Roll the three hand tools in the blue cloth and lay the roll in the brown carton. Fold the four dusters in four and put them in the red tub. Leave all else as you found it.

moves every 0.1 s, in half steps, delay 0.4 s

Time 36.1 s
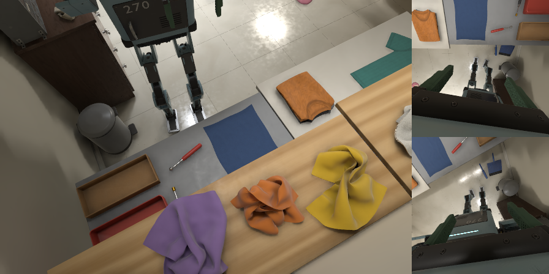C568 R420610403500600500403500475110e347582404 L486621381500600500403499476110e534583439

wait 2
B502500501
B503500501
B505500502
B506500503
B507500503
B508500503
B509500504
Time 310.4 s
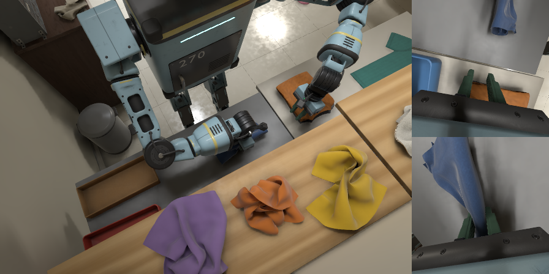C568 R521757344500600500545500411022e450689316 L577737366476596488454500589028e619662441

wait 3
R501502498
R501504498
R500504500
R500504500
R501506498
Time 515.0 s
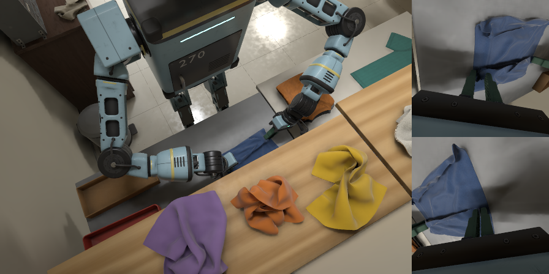C568 R510758320531594515417535457005e418685309 L551758351451584476425445462020e612676424

R500500500500500500505 L500502500500500500496
L500504500
hold
hold
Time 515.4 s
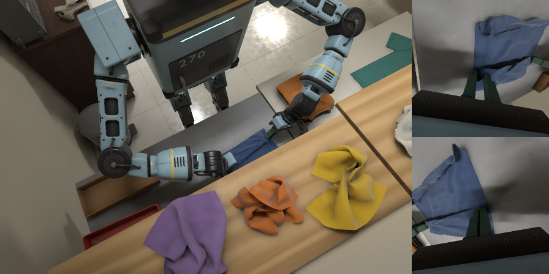C568 R510758320531594516417535457002e418685309 L551758351451584475425445462016e612676424

hold
hold
L500502500500500500497
hold
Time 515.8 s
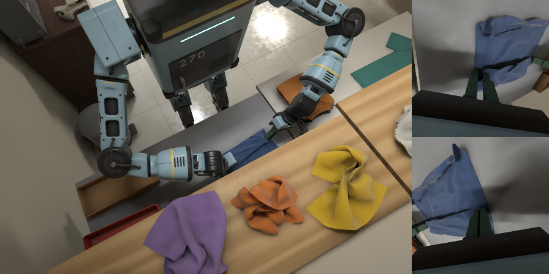C568 R510758320531594515417535457002e418685309 L551758351451584475425445462012e612676424

L500502500500500500497
hold
hold
hold
L500502500500500500497
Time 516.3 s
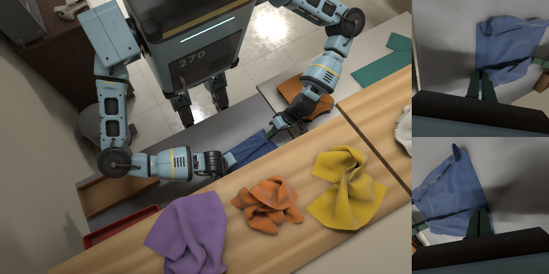C568 R510758320531594516417535457002e418685309 L551758351451584475425445462007e612677424

hold
hold
L502504501500500500505
hold
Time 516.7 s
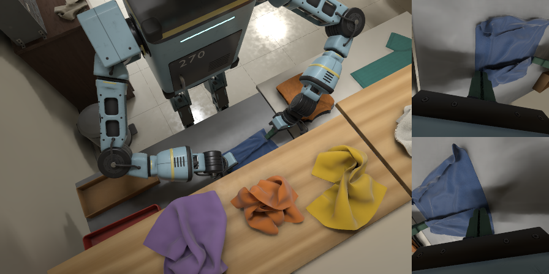C568 R510758320531594516417535457002e418685309 L551758351451584475425445462002e612677424

hold
hold
hold
hold
R500492503503500497500 L500490500500500503500
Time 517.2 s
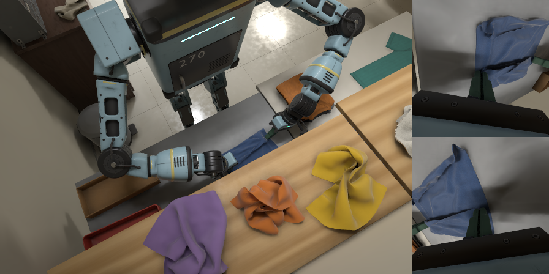C568 R510758320531594516417535457002e418685309 L551758351451583475425445462003e612677424

R502484504504500495500 L499480502499500504500
R502484504505502494500 L500478500500496506500
R502488504508506494500 L500484500505488509500
R502492501508508496500 L501486498508482512500
R501492498510510498500 L501488498513478513500
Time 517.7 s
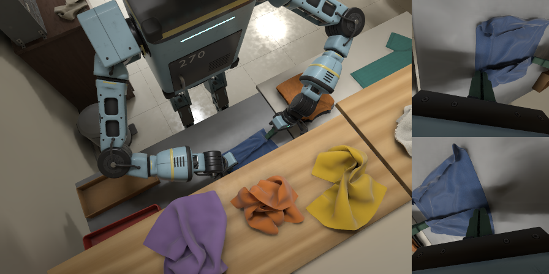C568 R510758320531594516417535457002e418685309 L551758351451583475426445462003e612676425

R500492500510512498500 L501490498514476514500
R502494501510512498500 L503492497514474514500
R502494501510512498500 L503494497514474514500
R502496501510512498500 L503494497516474516500
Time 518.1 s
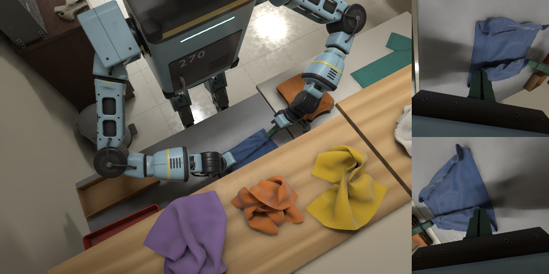C568 R510755320536592519417540461002e415685310 L551754351447581474431441457003e613675427

R502498501511512499500 L501496498517476514500
R500498500512514502500 L501498498519476511500
R501498498512514502500 L501498498519476511500
R500498500512514502500 L501496496518476510500
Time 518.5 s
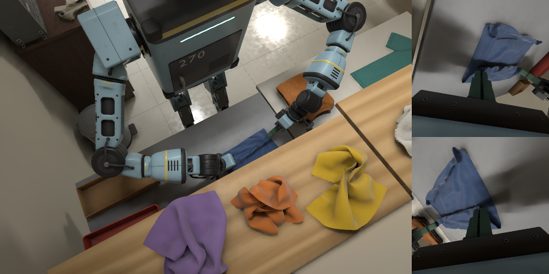C568 R510753320539589523415544472002e413685310 L552752351444578472448440439003e614675429

R500498500512514502500 L501498496519478511500e502494491
R500498500512514502500 L501498496519478511500
R501500498512514502500 L503500497519476511500
R501498498510514501500 L503498497519476511500
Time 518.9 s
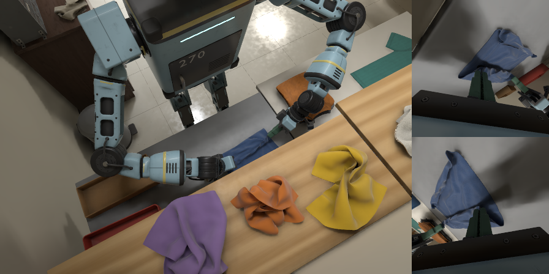C568 R511752320541587526412546486002e413686311 L552751350441576472469447421003e613675429

R501498498510514501500 L503498497519476511500
R500500500512516502500 L501500496519476511500
R500500500513516503500 L501500496519476508500
R501500498512514505500 L501500496519476508500
